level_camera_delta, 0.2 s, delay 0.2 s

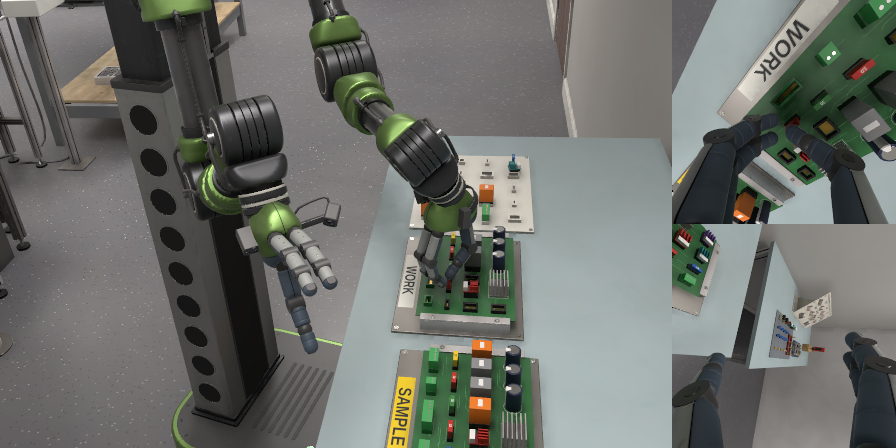R -68 530 636, 36 41 -84, 16 -91 -38, 126, tips 0 -75 146, 12 74 147, -12 74 147. L 123 733 960, -9 99 -11, 88 13 46, 7, tips 0 10 143, 12 -14 147, -12 -13 147. Base. Camera 787, -4 54 84, 100 8 0

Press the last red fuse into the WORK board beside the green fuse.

R500500500i500500500m500500500 L501507502500500500511t500511504i500500499m500500500
